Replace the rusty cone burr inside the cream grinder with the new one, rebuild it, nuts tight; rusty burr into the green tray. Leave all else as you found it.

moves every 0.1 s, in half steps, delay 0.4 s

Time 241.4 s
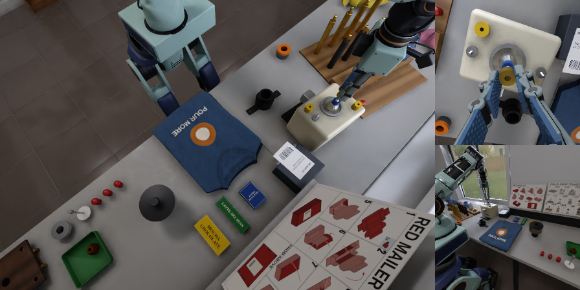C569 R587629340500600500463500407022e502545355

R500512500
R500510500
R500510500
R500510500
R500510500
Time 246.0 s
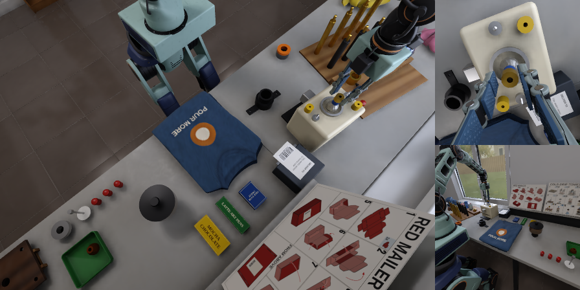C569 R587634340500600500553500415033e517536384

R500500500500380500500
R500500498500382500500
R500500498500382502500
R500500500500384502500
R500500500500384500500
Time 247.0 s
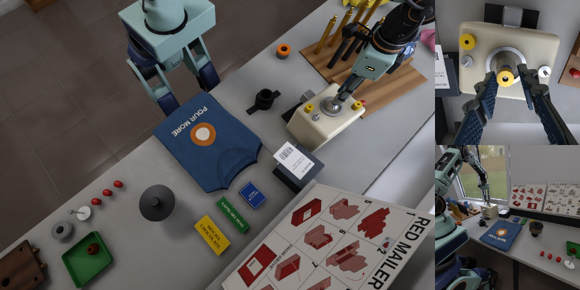C569 R587634340500600500543500590033e510536373

R500502500500382500500
R500502498500384500500
R500500498500384502500
R500500500500384502500
R498500500500380500500e486516472
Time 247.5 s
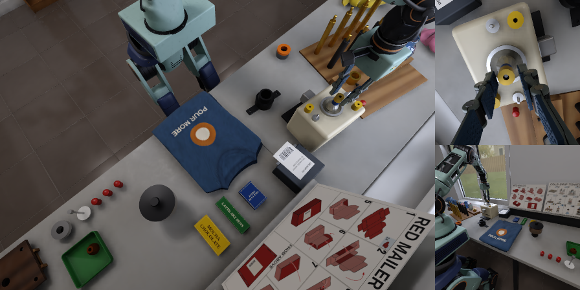C569 R587634340500600500438500578033e507538366

R500500500500380500500
R500500498500390502500
R502500500500432500500
R500500500500476500500
R498500500
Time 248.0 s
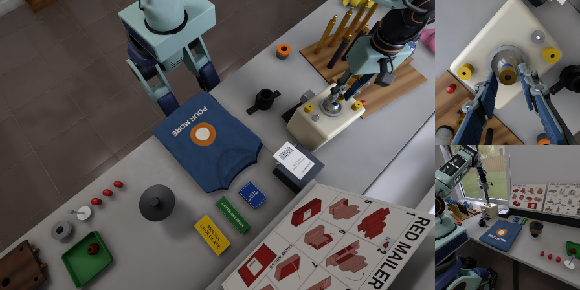C569 R587634340500600500402500479033e504542360

hold
R500500500500500500477
hold
hold
hold
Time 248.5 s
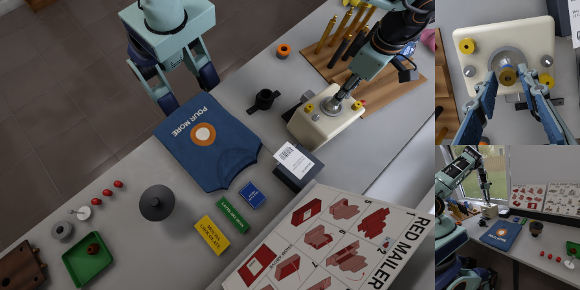C569 R587634340500600500426500432033e503544357

hold
hold
R500500502500508500500
R500500502500550500500
R500500502500596498500
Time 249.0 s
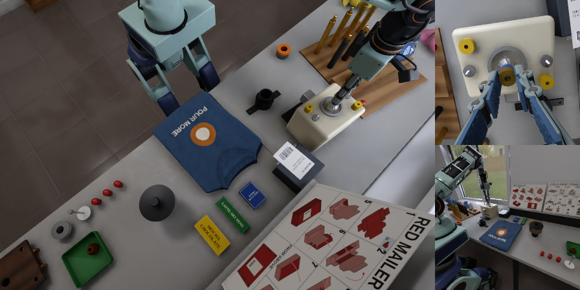C569 R587634340500600500427500432022e503544357

R500500502500616498500
R502500502500618498500
R502500502500618498500
R502500502500616498500
R502500502500616498500e507490517
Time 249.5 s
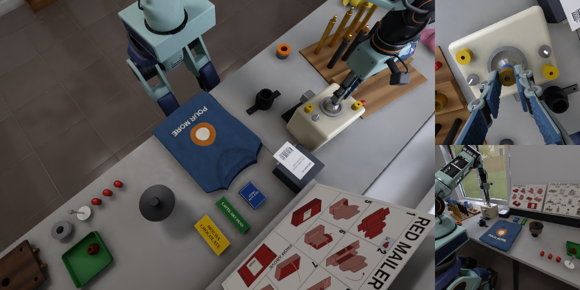C569 R587634340500600500407500463022e503542359

R501500504500618498500
R501500504500618498500
R501500504500618498500
R501500504500620498500
R501500504498618498500
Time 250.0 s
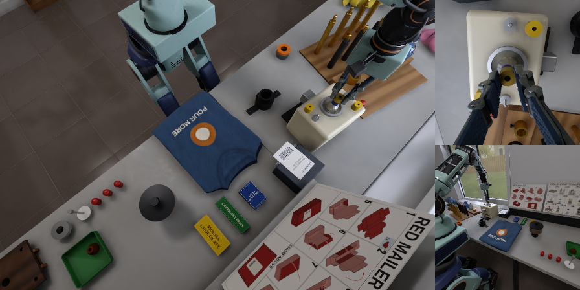C569 R587634340500600500419500559022e506539365

R503500505498618498500
R503500505500616500500
R503500505500616500500
R503500505500616498500
R503500505500616498500
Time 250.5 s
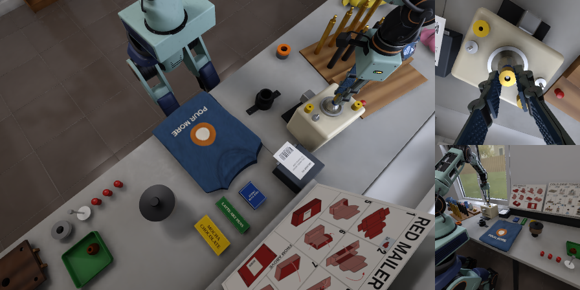C569 R587634340500600500529500596022e509536371

R503500507500616498500
R503500507500618498500
R503502507500618498500
R503502507500616498500
R503502507500610500511
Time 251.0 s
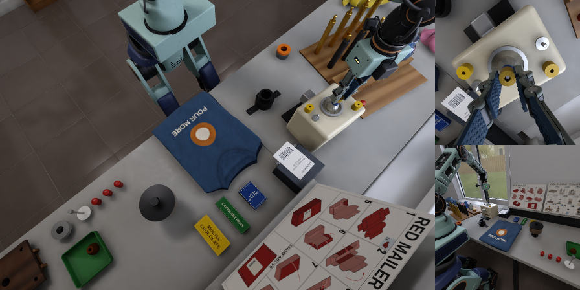C569 R587634339500600500599500516022e513536378

R503502507500568500500
R499500506500526500500
R498500500
R498500498500490500500e493498491
R500502498500448500500
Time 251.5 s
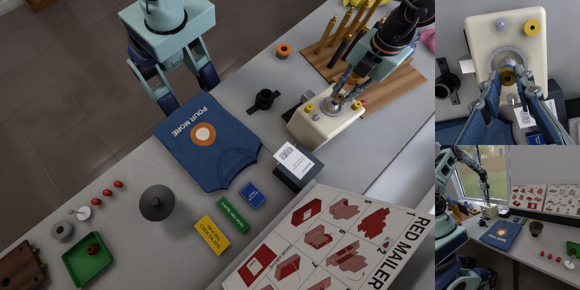C569 R587634339500600500560500420024e517536384

R500500498500406500500
R500500500500386500500
R500498500500382500500
R498498500500382500500
R498500498500380500500
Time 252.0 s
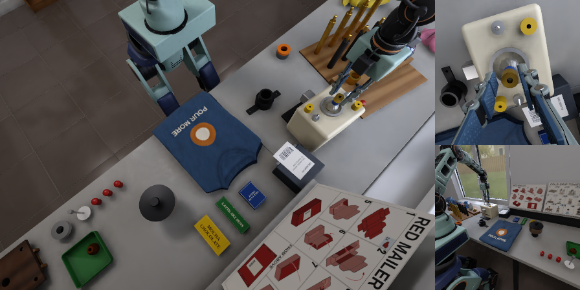C569 R587635340500600500557500418033e516536383

R500500498500382500500
R500500500500380502500
R500500500500384502500
R500500500500380500500
R500500498500380500500
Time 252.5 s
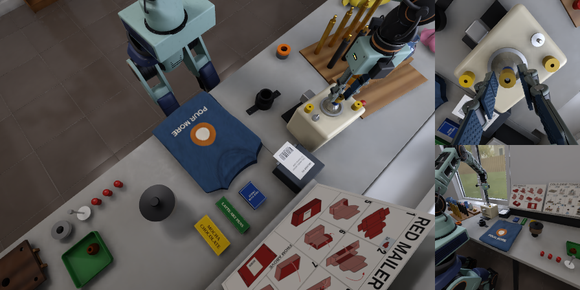C569 R587634340500600500598500521033e513535378

R500500498500382502500e486510470
R500502500500382502500
R498502498500384500500
R498500500500382500500
R500500500500382502500
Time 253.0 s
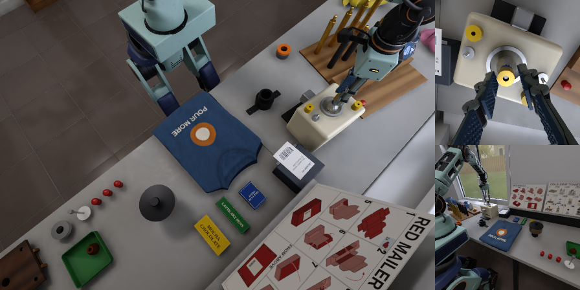C569 R587634340500600500523500597033e509536372

R500500500500382502500
R500500498500384502500
R500500500500384502500
R500500500500380500500
R500500498500382500500e488520474
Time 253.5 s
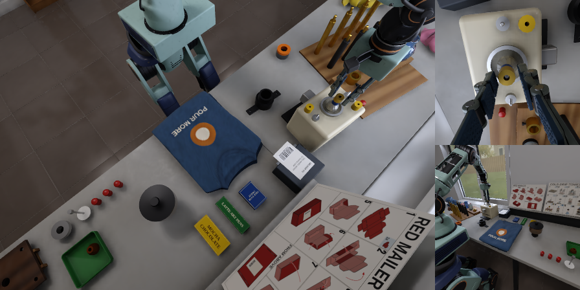C569 R587635340500600500422500563033e506539364

R500502498500388502500
R500502500500432502500
R500500502500476500500
hold
hold
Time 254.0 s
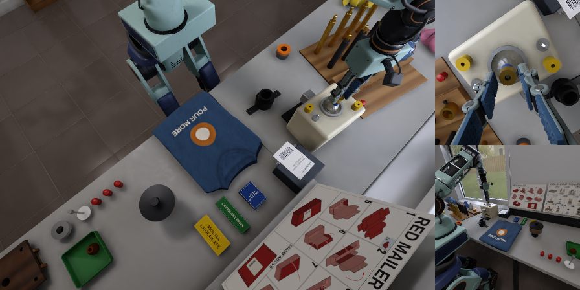C569 R587634340500600500409500458033e503543358

R500500500500500500477
hold
hold
hold
hold
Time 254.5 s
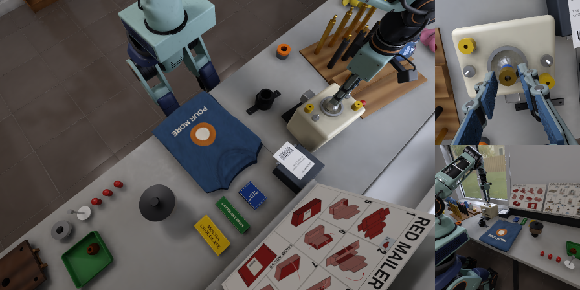C569 R587635340500600500426500432033e503544357

hold
R500500500502508500500
R500500500502550500500
R502500500500594498500
R502500502500614498500
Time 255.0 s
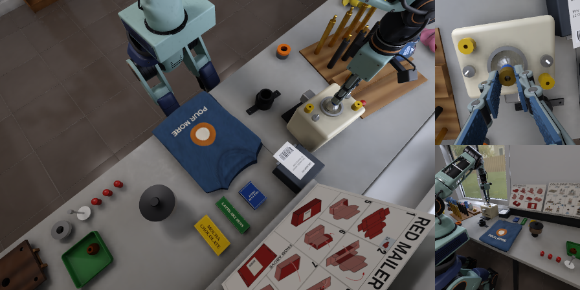C569 R587635340500600500426500432022e502544357

R502500502500616498500
R502500502500620498500
R502500502498618498500
R502500502498618498500
R502500502500618498500
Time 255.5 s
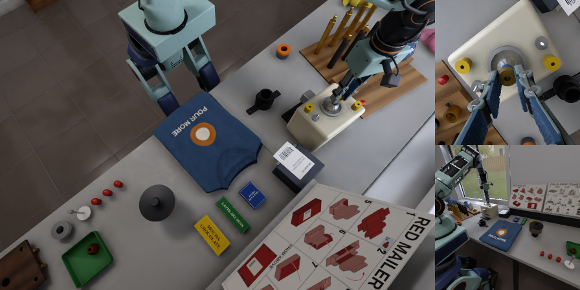C569 R587635340500600500401500484022e504542360

R502500502500620498500e509490518
R502500502500618498500
R501500504500616498500
R501500504500620498500
R501500504500616500500
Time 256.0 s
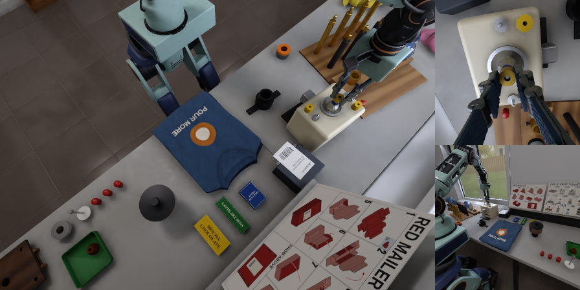C569 R587635340500600500443500582022e507538366

R501500504500618500500
R501500504500620500500
R501500506500616500500
R501500506500618498500
R501500506500616498500
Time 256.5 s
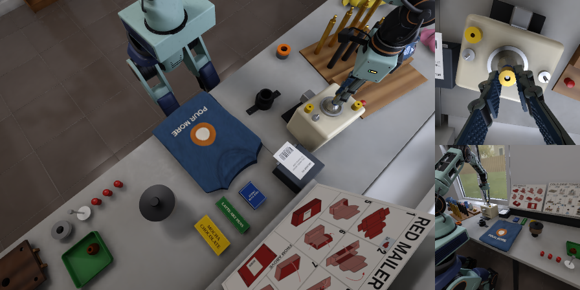C569 R587635340500600500548500588022e510536372

R503500507500620500500
R503500507500620500500
R503500509500618498500
R503500509500610498511
R503500509500568498500
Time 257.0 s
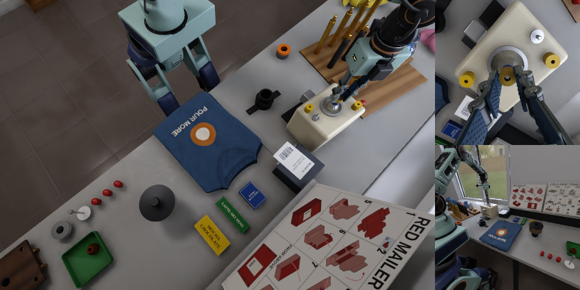C569 R587635339500600500600500495022e514535379

R501500506500524500500
R498500498
R498500498500492500500
R498500500500450500500
R500500500500406500500e486500476
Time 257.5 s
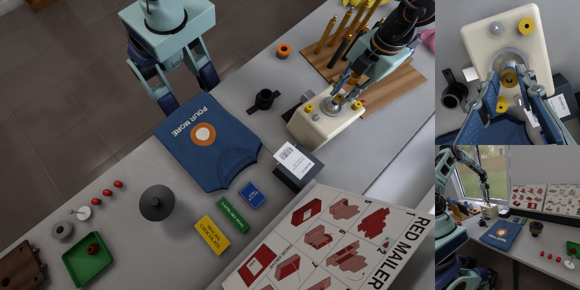C569 R587635340500600500552500415033e517535385

R500500498500386500500
R500500498500380500500
R500500498500380502500
R500500498500382502500
R500500500500382500500
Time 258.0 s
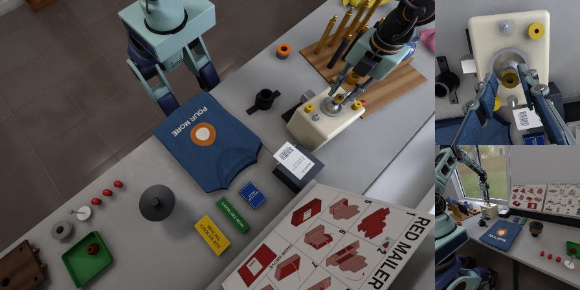C569 R587635340500600500578500437033e516535383

R498500500500380500500
R498500500500382500500
R500500500500380502500
R500500498500382502500
R500500498500384502500e486508470
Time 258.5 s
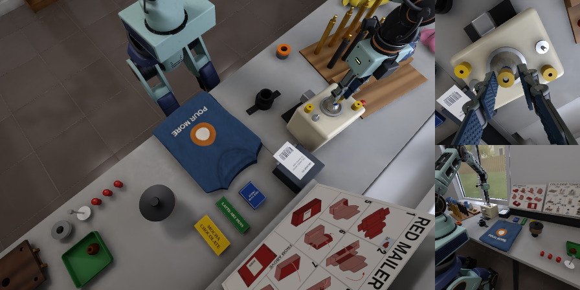C569 R587635340500600500590500543033e512536376

R500502498500384500500
R500500500500380500500
R500500500500380502500
R500500500500380502500
R498500500502382502500
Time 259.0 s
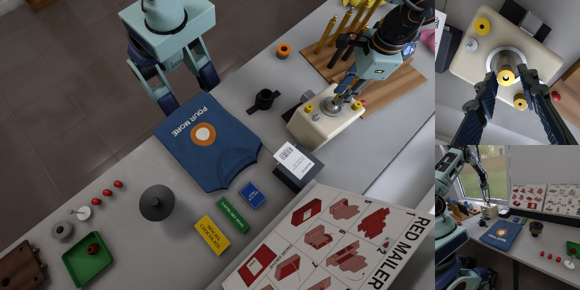C569 R587635340500600499512501599033e509537370

R498500500500382500500
R500502498500384500500
R500500500500384502500
R500500500500384502500e490522474
R500500500500390500500
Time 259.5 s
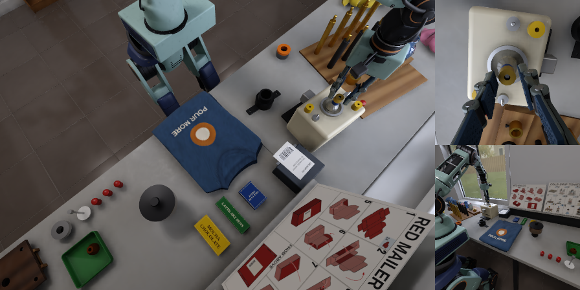C569 R587635340500600500410500544033e506540363

R500500498500432500500
R500500500500474500500
hold
hold
R500500500500502500477
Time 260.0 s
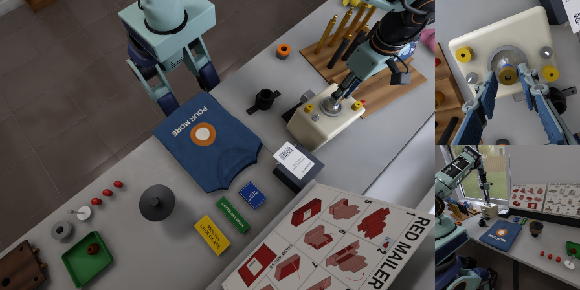C569 R587635340500600500419500441033e503544357

hold
R500500500
hold
hold
hold
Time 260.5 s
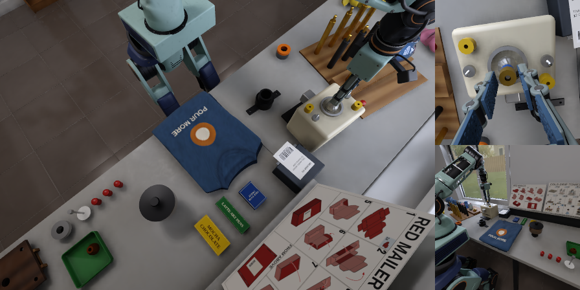C569 R587635340500600500426500432031e502545356

R500500500500506500500
R500500500500542500500
R502500500500582500500
R502500500500598498500
R502500502500600498500
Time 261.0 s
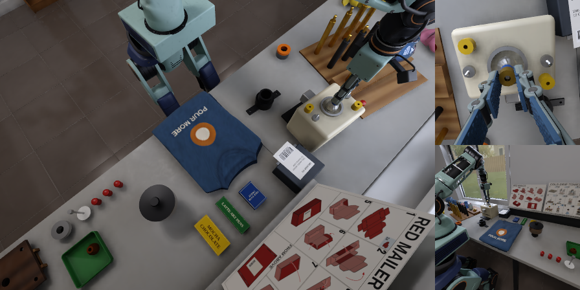C569 R587635340500600500426500432022e502545356

R502500502500602498500
R502500502500602498500
R502500502500602498500
R502500502500602498500
R502500502500600498500
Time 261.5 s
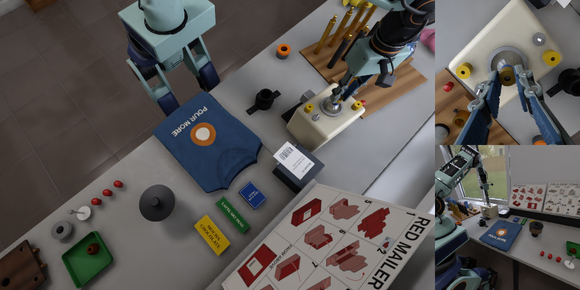C569 R587635340500600500400500495022e504542360

R502500502500602498500
R502500502498604498500
R501500504498600500500
R501500504500602500500
R501500504500600498500e506494515
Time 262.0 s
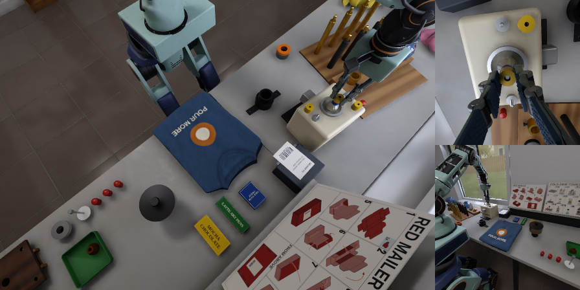C569 R587635340500600500438500579022e507539366

R501500504500602498500
R501500504500600498500
R501500504500602500500
R501500506500596500500
R501500506500578500500
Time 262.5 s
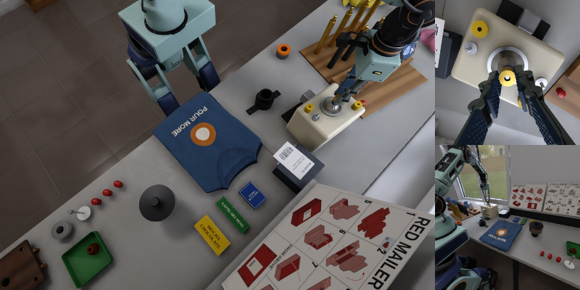C569 R587635340500600500530500595022e509537371

R501500506500556500500
R501500506500546500500
R501500506500544500500
R503500507500544498500
R503500507500544498500
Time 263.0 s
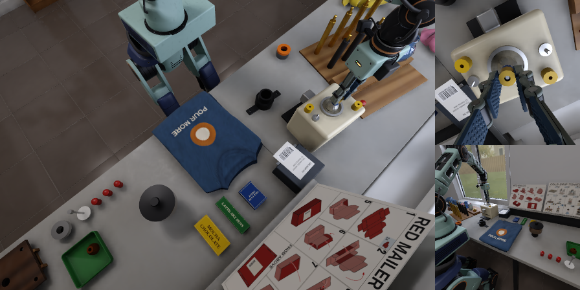C569 R587635339500600500593500537022e512536376

R503500507500544500500
R503500507502544498500
R503500507502542498500
R503500507500544500500
R503500507500544500500
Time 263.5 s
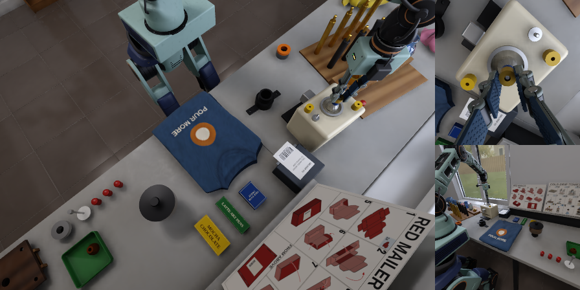C569 R587635339500600500600500495022e514536379

R503500507500544498500
R503500507502544498500
R503500507502544498500
R503500507500532500500
R503500507500522500500
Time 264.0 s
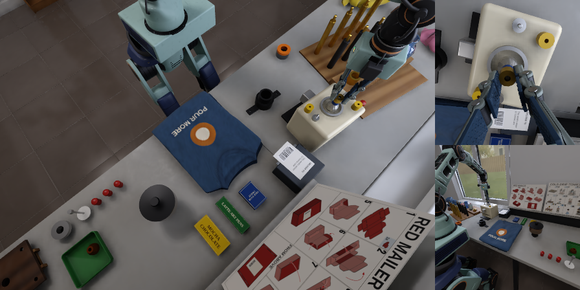C569 R587635339499600500589500455022e515536381

R500500500500492500500
hold
hold
hold
hold
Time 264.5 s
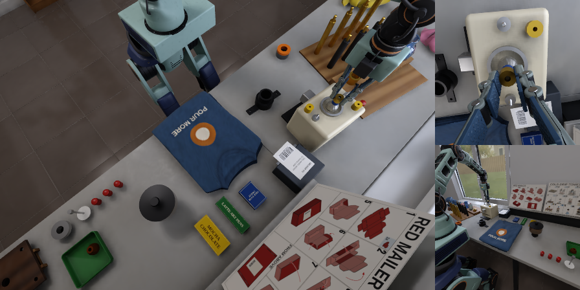C569 R587635339499600499570500429022e516536383

R500500500500496500511
hold
hold
hold
R500488500
R498468500
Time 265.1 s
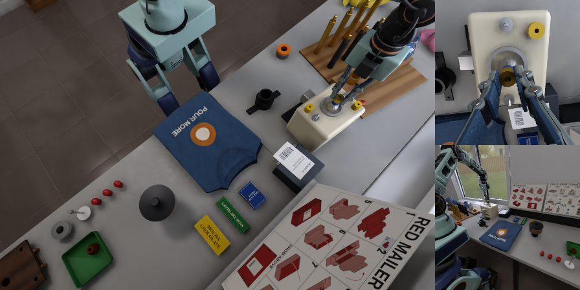C569 R587635339500600499575500433024e516536383

R495462517500488500500
R488474551500468500500
R484498578500452500540
R483518586500446500500
R480534590502444502500
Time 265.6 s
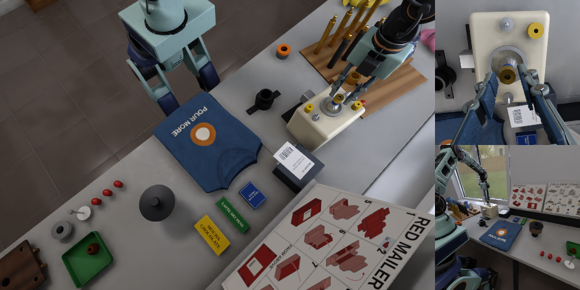C569 R587632339500600499575500434033e515535383

R480540590500444502500
R480540588500444500500
R480542592502444500500
R480544590502444500500
R482546590500444500500
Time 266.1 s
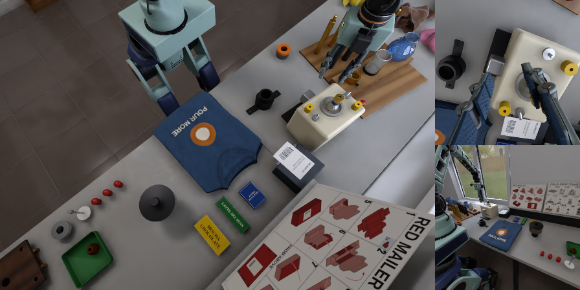C569 R582633359500600500596500471052e509525391

R483544586500446502500
R480544588500444502500
R480546588500444500500
R481546586502446500500
R480546588502444500500
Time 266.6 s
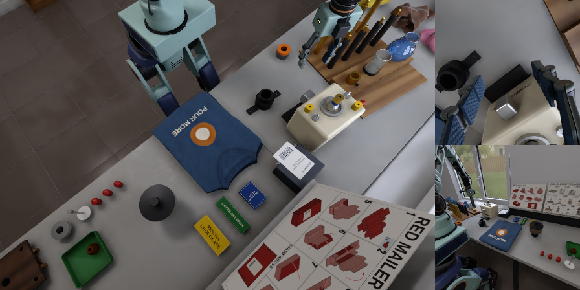C569 R577644383501600499597500524073e507521397

R483546586500444500500
R482546588500444500500
R483544584500448500500
R483536570500456500500
R487530557500464500500
